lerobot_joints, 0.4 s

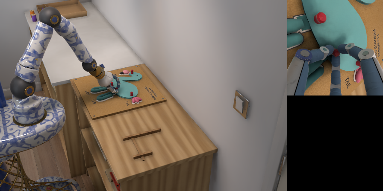R joints -26 30 -11 129 -15 -14 78, 540 133 42, 56 15 -81, 62 -72 30, 10, tips 0 -12 146, 13 7 146, -11 8 146. Torso joints 517. Base. Camera 45 -1510 1151, 31 77 -56, 92 -38 -2
{"j1.pos": -25.6, "j2.pos": 29.9, "j3.pos": -11.0, "j4.pos": 128.6, "j5.pos": -15.0, "j6.pos": -14.2, "j7.pos": 77.9, "grip.pos": 7, "thumb_x.pos": 0.0, "thumb_y.pos": -11.6, "thumb_z.pos": 145.8, "index_x.pos": 12.6, "index_y.pos": 6.8, "index_z.pos": 146.0, "middle_x.pos": -10.9, "middle_y.pos": 8.4, "middle_z.pos": 146.1, "t1.pos": 517.1, "forward.pos": 0.0, "left.pos": 0.0, "turn_left.pos": 0.0}

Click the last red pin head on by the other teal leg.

{"j1.pos": -25.5, "j2.pos": 29.7, "j3.pos": -11.0, "j4.pos": 128.5, "j5.pos": -15.0, "j6.pos": -13.9, "j7.pos": 77.9, "grip.pos": 12, "thumb_x.pos": 0.0, "thumb_y.pos": -15.5, "thumb_z.pos": 146.0, "index_x.pos": 15.3, "index_y.pos": 7.8, "index_z.pos": 145.6, "middle_x.pos": -12.8, "middle_y.pos": 9.4, "middle_z.pos": 146.5, "t1.pos": 517.4, "forward.pos": 0.0, "left.pos": 0.1, "turn_left.pos": 0.0}
